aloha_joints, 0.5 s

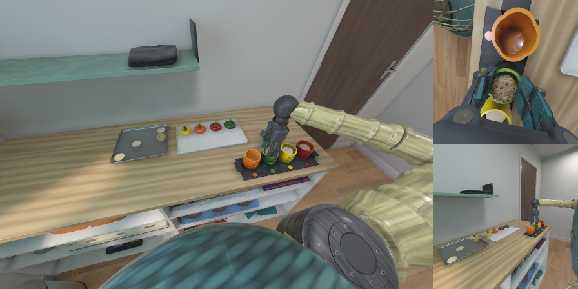R joints 101 102 82 137 -89 -94 -35, 412 -496 925, 0 0 -100, 94 -35 0, 50. Torso joints 592. Base. Head -29 45. Camera 121 -41 1442, 61 -34 -71, -49 -87 0
[1.771, 1.785, 1.439, 2.386, -1.553, -1.646, -0.610, 0.44, 0.592, 0.000, 0.000, 0.000, -0.509, 0.793]

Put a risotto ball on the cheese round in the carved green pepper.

[1.771, 1.784, 1.438, 2.386, -1.553, -1.645, -0.609, 0.78, 0.592, 0.000, 0.000, 0.000, -0.509, 0.793]
